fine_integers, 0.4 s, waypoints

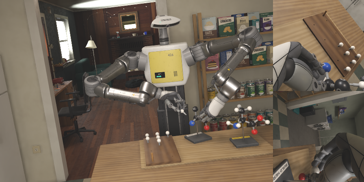R 443 87 176, 37 58 -72, -71 68 18, 13, tips 16 34 134, 26 63 136, 7 63 135, -11 47 60. L 525 195 159, -65 -57 -51, -75 35 56, 13, tips 16 -36 135, 25 -65 135, 7 -65 136, -11 -43 71. Base. Camera 2174 164 648, -97 -18 -19, -16 98 -12
44264,8692,17570,-8885,22965,5854,1266,1584,3393,13391,2563,6272,13588,690,6285,13524,-1064,4662,6023,52481,19452,15863,13831,-15881,58,1289,1613,-3607,13452,2545,-6511,13534,720,-6522,13563,-1093,-4347,7146,0,0,0

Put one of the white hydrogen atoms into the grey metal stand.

43457,10584,18390,-8561,19768,5997,0,1656,4698,12983,2440,5533,13318,653,5720,13272,-1063,4670,6026,52497,19460,15848,13830,-15880,58,1280,1612,-3618,13489,2550,-6524,13539,723,-6535,13569,-1095,-4346,7154,-13,17,3
